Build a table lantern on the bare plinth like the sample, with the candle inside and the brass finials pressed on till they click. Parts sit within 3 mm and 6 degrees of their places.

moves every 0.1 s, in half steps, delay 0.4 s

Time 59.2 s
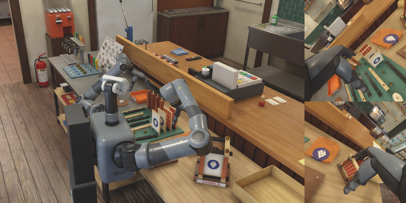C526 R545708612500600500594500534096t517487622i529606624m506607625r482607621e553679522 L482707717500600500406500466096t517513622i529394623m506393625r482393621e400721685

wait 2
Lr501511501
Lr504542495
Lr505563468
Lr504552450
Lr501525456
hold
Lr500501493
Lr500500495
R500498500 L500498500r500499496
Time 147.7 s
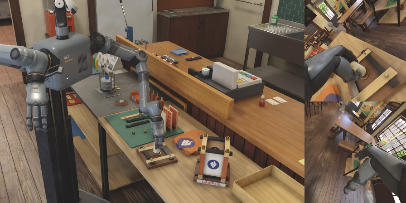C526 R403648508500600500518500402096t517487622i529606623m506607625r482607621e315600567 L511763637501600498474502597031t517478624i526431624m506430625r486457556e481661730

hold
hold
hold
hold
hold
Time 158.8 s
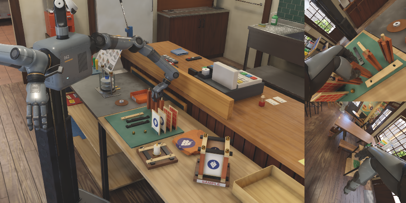C526 R403648509500600500518500402096t517487622i529606623m506607625r482607621e315600567 L513751763500600500590500544018t517471623i525436625m506437624r487460560e475646751

L484452477
L468446453501502502500r500498499
L454460429
L446482413498502501500t502486496i499508498m500506498
L445492402498502501500t502484495i499509497m500507497
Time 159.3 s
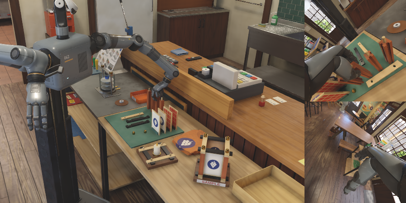C526 R403648509500600500518500402096t517487622i529606623m506607625r482607621e315600567 L513747763500600500590500544018t517471623i525436625m506437624r487459557e474642753

L451492399498502501500t502482495i499510497m500508497
L457492399498502501500
L459492398498504501500e503490496
L462492396e509494491
L469492395500502500500e517502485
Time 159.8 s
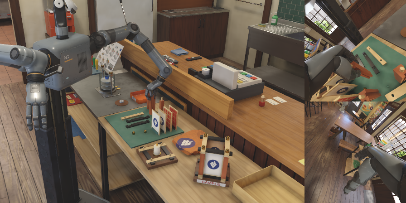C526 R402648509500600500518500402096t517487622i529606623m506607625r482607621e315600567 L501739744500600500591500542018t517471623i525436625m506437624r486457556e467626761

L475492394500502500500
L480490392
L486490393498502501500
L491492391498504501500
L496492391
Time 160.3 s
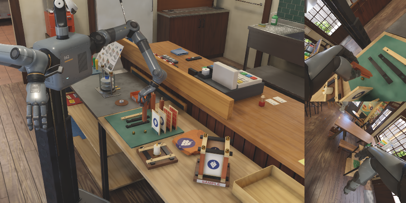C526 R403648509500600500518500402096t517487622i529606623m506607625r482607621e315600567 L491737719500600500592500540018t517471623i525436625m506437624r486457556e468623759

L500492391500502500500
L505492393499502498500e542522440
L509490391499502498500
L516490392499502498500
L519496397500502500500
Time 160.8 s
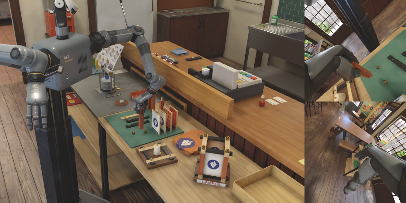C526 R403647509500600500518500402096t517487622i529606623m506607625r482607621e315600567 L486734686500600500593500538018t517471623i525436625m506437624r486457556e477630751

L520510405499502498500
L516522423499502498500
L509530455
L505530487
L500518500e502506490
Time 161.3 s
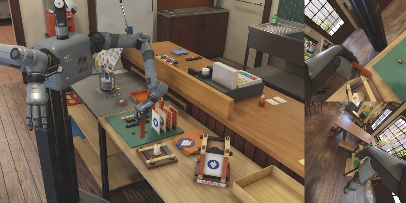C526 R403648509500600500518500402096t517487622i529606623m506607625r482607621e315600567 L489732656501600501593499536018t517471623i525436625m506437624r486457556e487637732

hold
L499500503
hold
hold
hold
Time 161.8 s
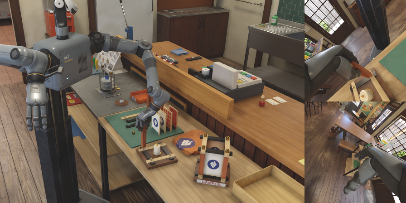C526 R403648509500600500518500402096t517487622i529606623m506607625r482607621e315600567 L492738645501600501594499535018t517471623i525436625m506437624r486457556e489644721

hold
hold
hold
L501502502498502501500
L499504503
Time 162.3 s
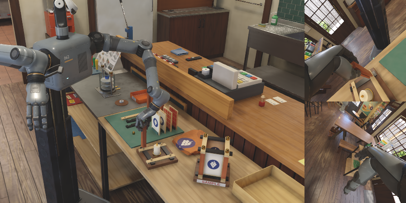C526 R403648509500600500518500402096t517487622i529606623m506607625r482607621e315600567 L491739646501600501594499535018t517471623i525436625m506437624r486457556e489644721

L498506501
L500508500
L501510502
L501510502499500498500
L500510500
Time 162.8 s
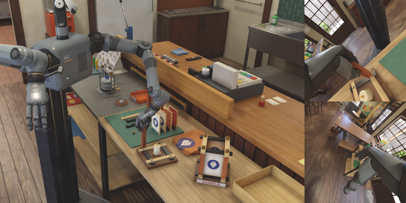C526 R403648509500600500518500402096t517487622i529606623m506607625r482607621e315600567 L491739646501600500594499534018t517471623i525436625m506437624r486457556e489644721

L498510501
L500510500
L500508500
L500508500
L500506500
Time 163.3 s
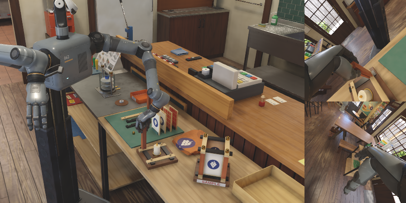C526 R403648509500600500518500402096t517487622i529606623m506607625r482607621e315600567 L491742646502600499594499534018t517471623i525436625m506437624r486457556e489646721

L500500500
hold
hold
hold
hold
hold
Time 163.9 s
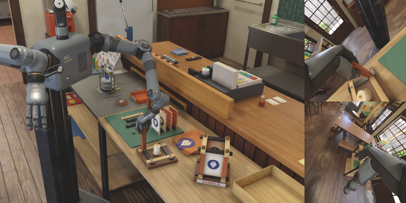C526 R402648509500600500518500402096t517487622i529606623m506607625r482607621e315600567 L491744646502600499594499534018t517471623i525436625m506437624r486457556e489647720

Lt501484495m500507497
Lt501492498i500505499m500503499
Lt501500500i500499500m500500501
Lt500501500m500499500
Lt500501500i500498500m500498500
Lt500502500i500498500m500498499
Lt500503500i500497500m500497500
Lt500507500i501494500m500493500r500502504
Lt500505500r500503506
Lr500502507
Lr500501506
L500490500r500500505
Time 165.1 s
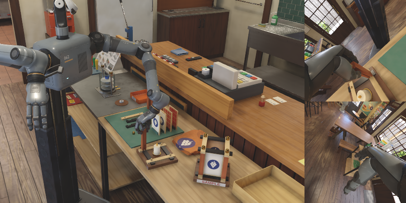C526 R403648509500600500518500402096t517487622i529606623m506607625r482607621e315600567 L491744646502600499594499534026t517475624i525432625m506433624r486457556e489647720

L500474500
L500448500
L501424502
L511420519
L534432546501498502500e493458539
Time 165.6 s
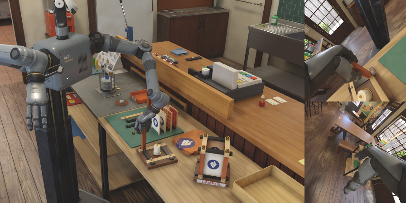C526 R403648509500600500518500402096t517487622i529606623m506607625r482607621e315600567 L491742646502600499594499534035t517479623i526428625m506428624r487460566e489646721

L550460571e488466544
L561486584501498502500e486480540
L563502592501498502500e487490533
L560504595
L553506599501498502500
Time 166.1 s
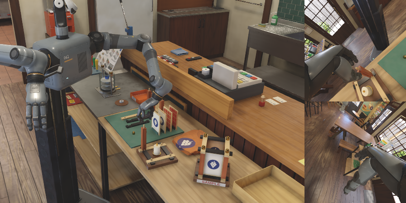C526 R402647508500600500518500402096t517487622i529606623m506607625r482607621e315600567 L496724652502600499594499535035t517479623i526428625m506428624r487459566e488637729

L547506600501496502500
L541504602
L537504607502498499500e485488528
L530504606502498499500e485484528
L523504607502496499500
